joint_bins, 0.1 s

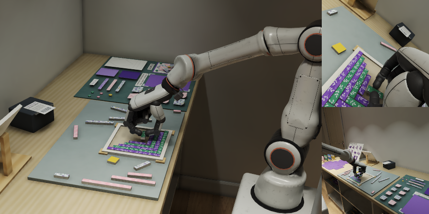R joints 9 -10 129 18 33 -48, 537 -10 42, 0 1 -100, 98 18 0, 1, tips 24 49 155, 26 79 157, 9 64 89, -15 61 79, -31 60 72. Torso joints 321. Base. Camera 101 1226 782, 26 -86 -43, -95 -32 6

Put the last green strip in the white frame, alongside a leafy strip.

128 128 129 125 126 134 0 128 128 128 128 128 128 128 128 128 128 128 128 128 128 128 128 128 128 128
